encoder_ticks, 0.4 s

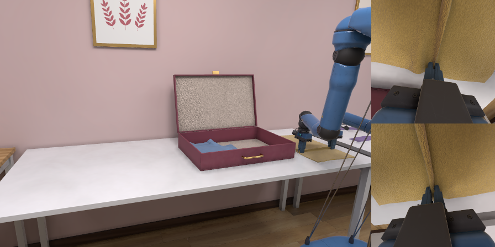R joints -3 -1 98 0 -97 -88, 430 -199 16, 0 0 -100, 100 1 0, 9. L joints -25 5 92 0 -96 -65, 428 52 16, 0 -1 -100, -100 -1 0, 4. Torso joints 716. Base. Camera -765 1233 566, 92 -30 -25, -31 -95 2
2017,2037,3163,2047,945,1050,9,1765,2099,3092,2053,955,1311,4,716,0,0,2048

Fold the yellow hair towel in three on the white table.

2018,2042,3165,2047,939,1049,5,1766,2104,3094,2050,949,1310,0,715,0,0,2048
